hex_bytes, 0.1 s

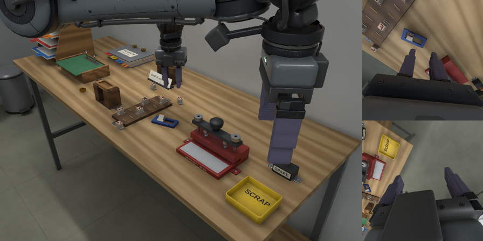R 128 255 362, 0 100 0, -10 0 -100, 94. L -36 461 947, 1 100 -1, 98 -1 -19, 33. Base. Camera 618, -1 54 84, 100 2 0

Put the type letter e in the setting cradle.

80080080080080080000080B75A8CA8147F090BA68800800800
